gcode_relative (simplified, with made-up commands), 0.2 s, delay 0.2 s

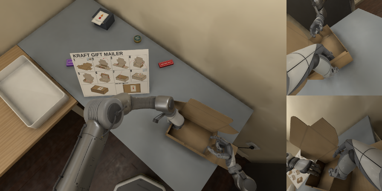R 620 -164 74, 7 99 -11, 99 -8 -11, 26, tips 14 22 132, 19 80 136, 7 49 68, -11 47 60. L 635 64 36, 2 14 -99, 10 98 14, 4, tips 17 -41 133, 24 -61 133, 7 -61 134, -11 -62 130. Base. Camera 394 119 1026, 32 16 -93, 42 -91 -2

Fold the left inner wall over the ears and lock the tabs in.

T1 G91 G1 X-5.7 Y9.3 Z22.8 A-4.2 B-0.9 C0.1 S50.9
T1 M100 (thumb) -1.1 -3.6 -1.8
T1 M100 (index) -0.8 4.6 -1.7
T1 M100 (middle) -0.9 0.1 2.8
T2 G91 G1 X0.3 Y0.0 Z-0.3 A0.0 B0.0 C0.0 S0.0
T2 M100 (ring) 0.0 1.8 0.3
